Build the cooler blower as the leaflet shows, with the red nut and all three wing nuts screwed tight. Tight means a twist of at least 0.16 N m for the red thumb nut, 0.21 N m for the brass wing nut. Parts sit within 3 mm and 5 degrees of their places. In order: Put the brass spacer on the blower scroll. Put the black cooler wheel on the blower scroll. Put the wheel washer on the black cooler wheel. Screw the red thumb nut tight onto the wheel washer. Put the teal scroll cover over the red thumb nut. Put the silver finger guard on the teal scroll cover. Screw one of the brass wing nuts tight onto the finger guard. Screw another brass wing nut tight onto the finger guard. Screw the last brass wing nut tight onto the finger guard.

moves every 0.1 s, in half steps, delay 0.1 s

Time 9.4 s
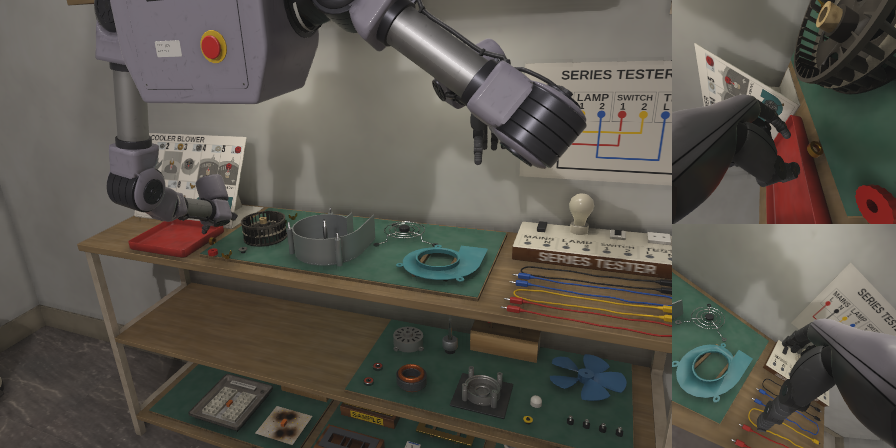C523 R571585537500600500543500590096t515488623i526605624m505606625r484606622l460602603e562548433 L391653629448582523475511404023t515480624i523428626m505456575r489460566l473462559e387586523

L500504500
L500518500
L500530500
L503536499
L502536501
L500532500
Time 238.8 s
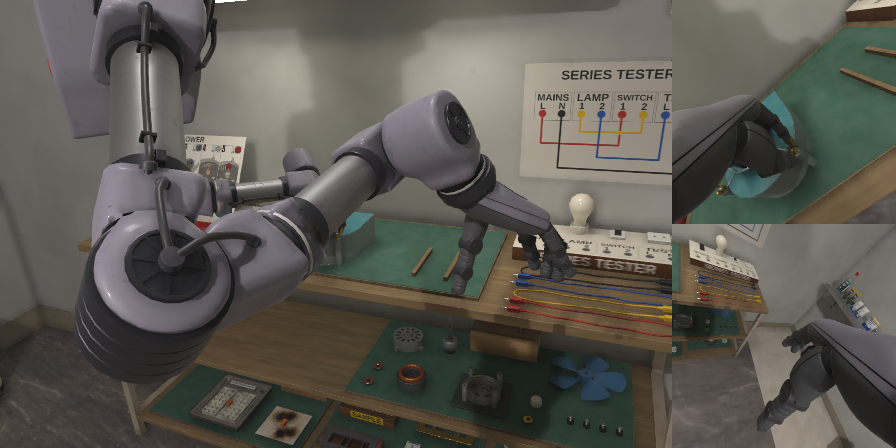C523 R542585401500600500594500533096t515488623i526605624m505606625r484606622l460602603e462548334 L487641575499600500431500428006t516468625i522438626m505456574r489460566l473462559e398585520

L505500502498624499500
L504500500498624499500
L504498500498624499500
L503498497496622498500
L505498498496626498500
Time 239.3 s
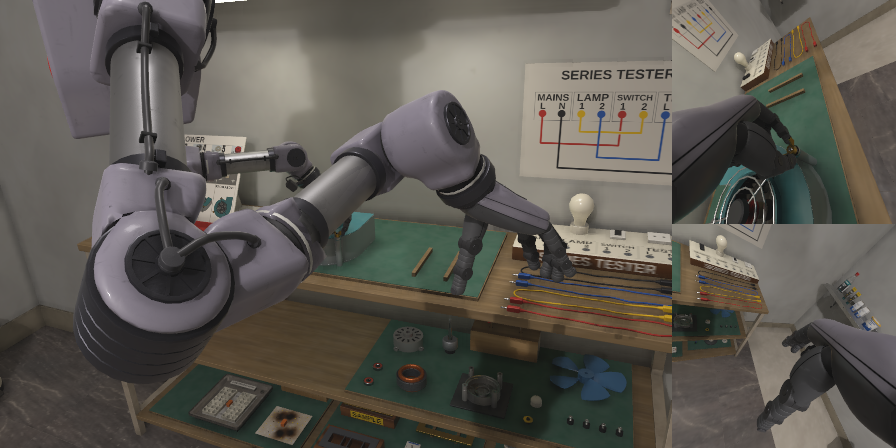C523 R542585401500600500594500533096t515488623i526605624m505606625r484606622l460602603e462548334 L488641576499600501404499529006t515468624i522439625m505456574r489460566l473462559e395576548

L503498497496624500500
L504498495497626501500i500502500
L502496495497618501500
L502496495496576500500
L501498498497530501500t500499500
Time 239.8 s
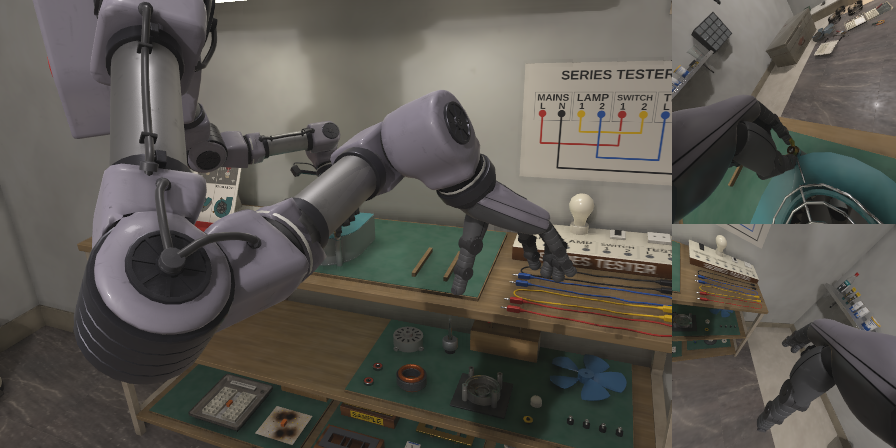C523 R542585401500600500594500533096t515488623i526605624m505606625r484606622l460602603e462548334 L489641575501600500470500595006t515469624i522440626m505456574r489460566l473462559e420575554

hold
Lt500498501
L500498500499492502500t500497500
L499494502499452502500
L498488504500406500500
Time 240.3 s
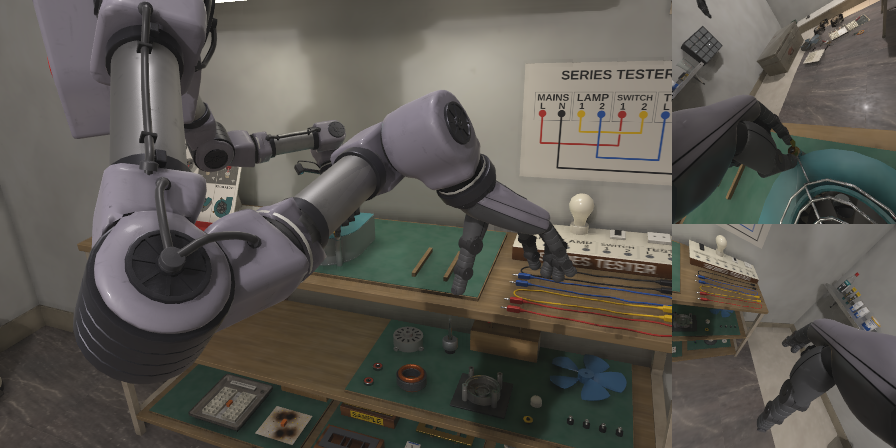C523 R542585401500600500594500533096t515488623i526605624m505606625r484606622l460602603e462548334 L489640575500600500460500592005t515468625i522440625m505456574r489460566l473462559e418575555

L495484502500382500500i500499500
L496484500501378498500t499500500
L498486499499378497500t500501500
L496490498500376496500
L496494498502376496500
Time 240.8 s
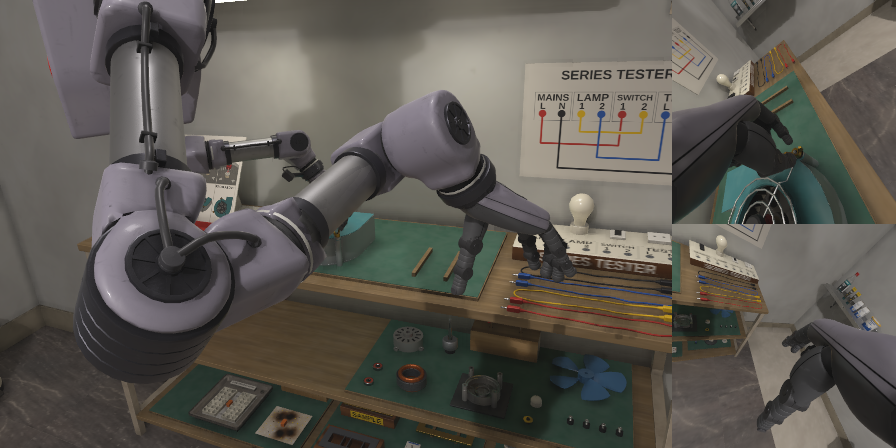C523 R542585401500600500594500533096t515488623i526605624m505606625r484606622l460602603e462548334 L487637576499600499400499509005t515467624i522439625m505456574r489460566l473462559e392576546

L499498497503374497500
L499498497503374499500
L499500497502378501500
L498500499504376502500
L500502496504376502500
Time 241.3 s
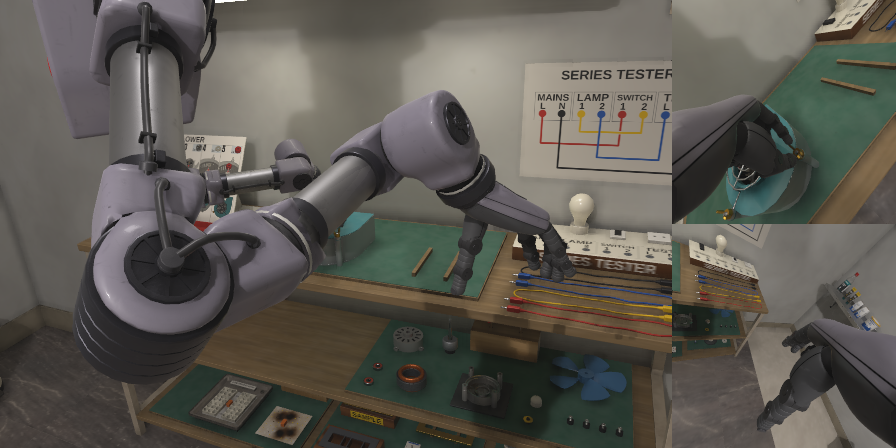C523 R542585401500600500594500533096t515488623i526605624m505606625r484606622l460602603e462548334 L487636575500600499448499415005t515467625i522439626m505456574r489460566l473462559e401586518

L500504496504378502500
L500510496502376501500
L502516496501376503500
L500524496500392504500
L501516498501474503500
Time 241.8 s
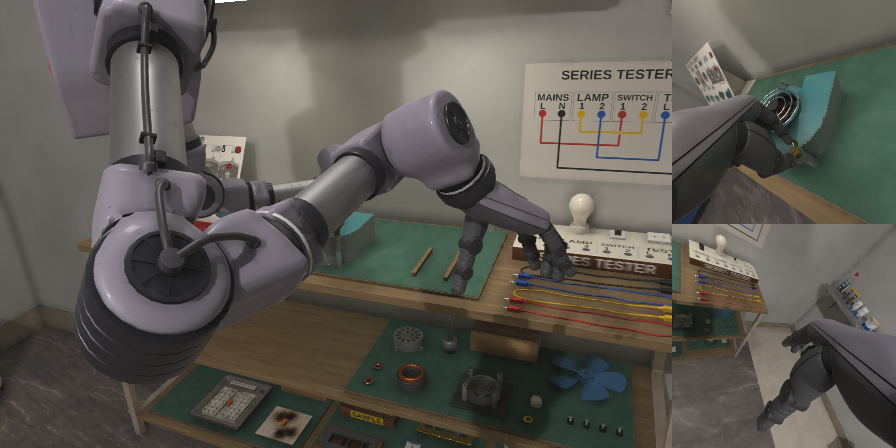C523 R542585401500600500594500533096t515488623i526605624m505606625r484606622l460602603e462548334 L487640574501600500549499413005t515468625i522439625m505456574r489460566l473462559e427586513

L499506502501564503500
L493504501501612503500
L498500504502624501500
L500498504500624500500i500501500
L500498504501624498500
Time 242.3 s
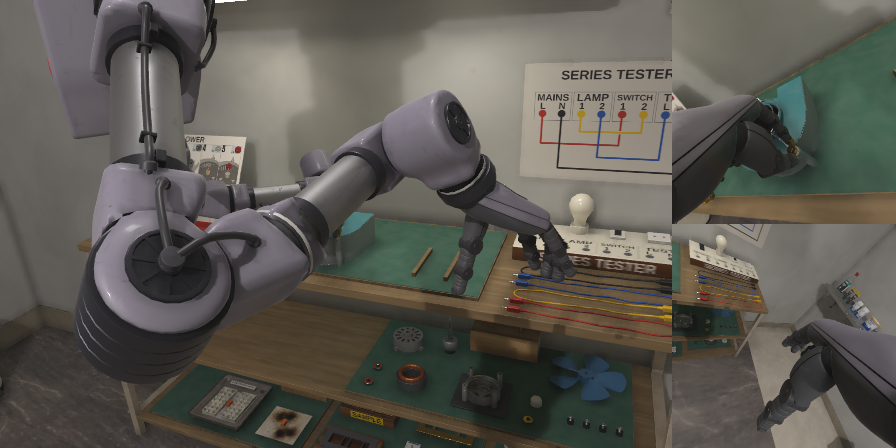C523 R542585401500600500594500533096t515488623i526605624m505606625r484606622l460602603e462548334 L487641575499600500468499405006t516468625i522438626m505456574r489460566l473462559e407587513

L503500503501624498500t499500500
L504500502499626497500i500502500
L504498502499624497500
L504498502499624497500t499499499i500502499
L503498499498626499500
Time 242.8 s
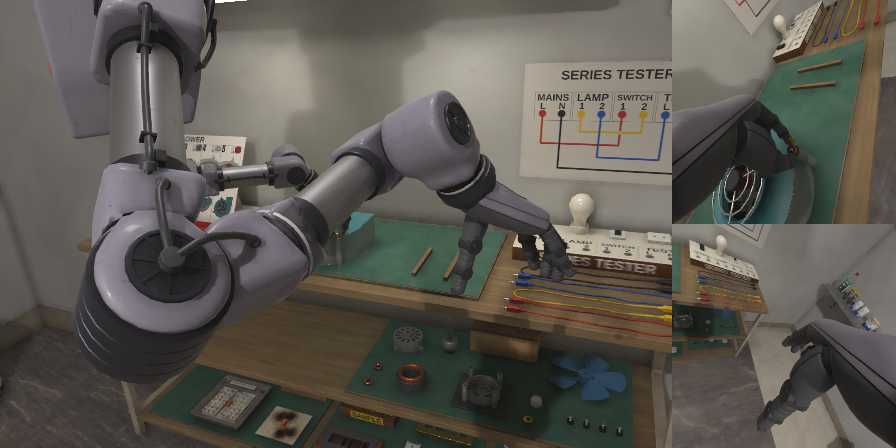C523 R542585401500600500594500533096t515488623i526605624m505606625r484606622l460602603e462548334 L488641576499600501401499486006t515468625i522439626m505456574r489460566l473462559e392580538

L503498497498622499500i500502499
L503498497498626499500t499499500
L503498497496624500500
L503498497496624500500
L502496496498606499500
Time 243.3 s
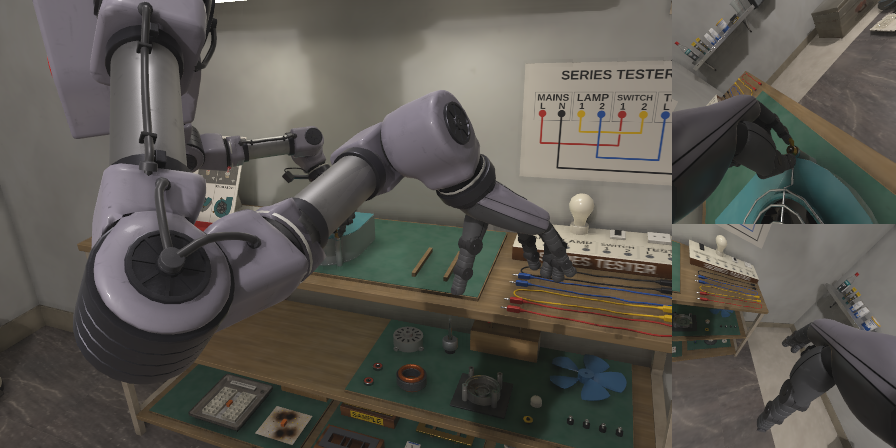C523 R542585401500600500594500533096t515488623i526605624m505606625r484606622l460602603e462548334 L488641575500600501442499581005t514468624i522439625m505456574r489460566l473462559e411575554

L501490498498528499500
L499486502499440502500t501499500i500502500
L494484504499390502500t500498500i500500501
L496484500498378499500t501500500i500499500
L498486499499376497500i500499500
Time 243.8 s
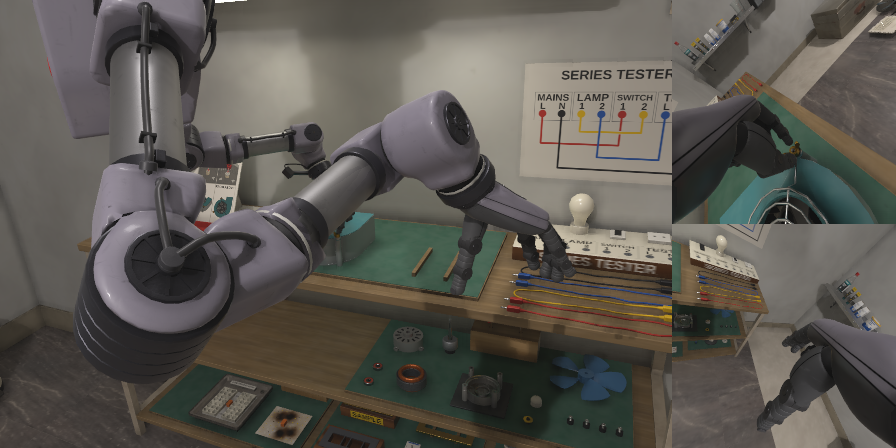C523 R542585401500600500594500533096t515488623i526605624m505606625r484606622l460602603e462548334 L488638576499600500413499550004t515467624i522440626m505456574r489460566l473462559e399574553

L498490499501378498500
L498494499502376496500
L499496497503374497500
L497498497503376499500
L499500497503378499500
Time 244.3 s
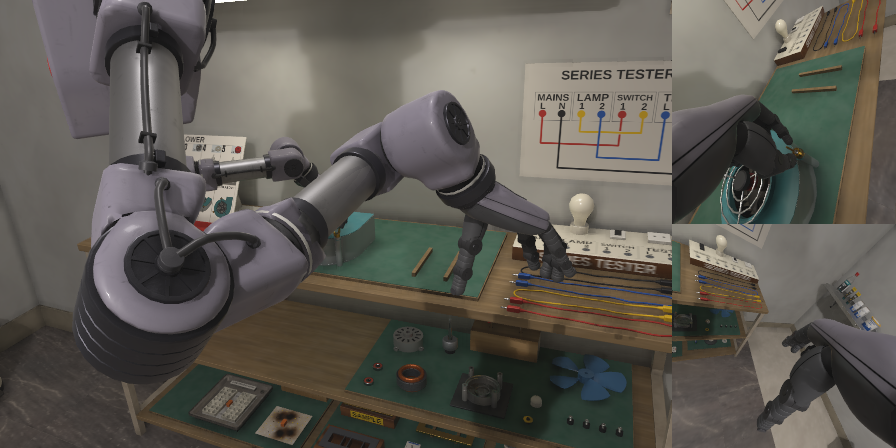C523 R542585401500600500594500533096t515488623i526605624m505606625r484606622l460602603e462548334 L487636575500600498417499444005t515468624i522440626m505456574r489460566l473462559e393583527

L499500497504380502500
L500500496504378502500
L502504496504374502500
L502510496501376503500
L502518496501378503500
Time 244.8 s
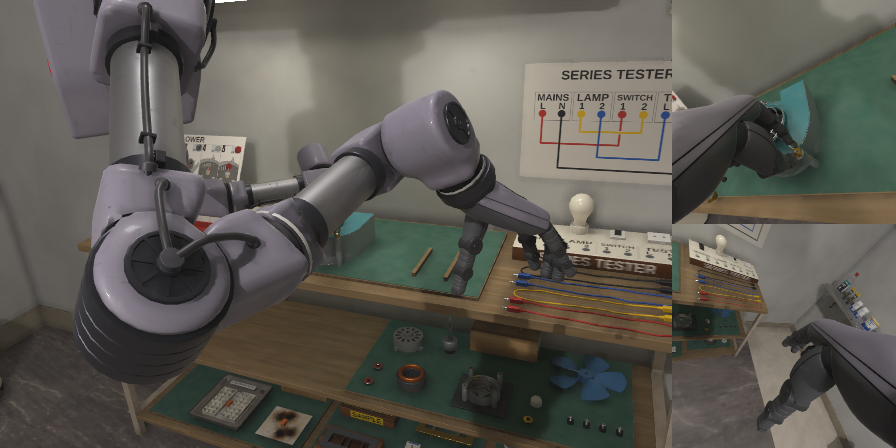C523 R542585401500600500594500533096t515488623i526605624m505606625r484606622l460602603e462548334 L487637575501600499511499401004t515468624i522441625m505456574r489460566l473462559e417587511

L500524496501392503500
L501516498501472503500
L499506502501562503500
L493504501501614503500
L497500501502622501500
